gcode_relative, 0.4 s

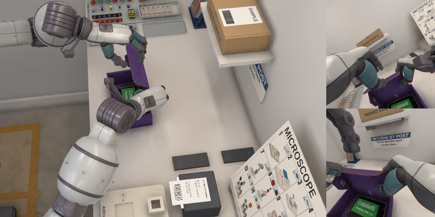R 836 63 129, 0 67 -74, 99 8 8, 2, tips 22 40 152, 29 63 153, 6 62 153. L 785 102 267, 35 1 -94, -94 -5 -35, 35, tips 21 -30 153, 30 -85 155, 6 -86 155. Base. Camera 759 -731 1132, 9 59 -81, 99 -15 0

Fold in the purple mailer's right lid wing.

T1 G91 G1 X0.0 Y0.0 Z0.0 A0.0 B0.0 C0.0 S0.0
T1 M100 (thumb) 0.8 9.9 -3.8
T1 M100 (index) -0.1 -7.6 -3.1
T1 M100 (middle) 0.3 -5.6 -1.5
T2 G91 G1 X45.4 Y-4.6 Z-16.2 A-1.0 B24.2 C-0.5 S35.0
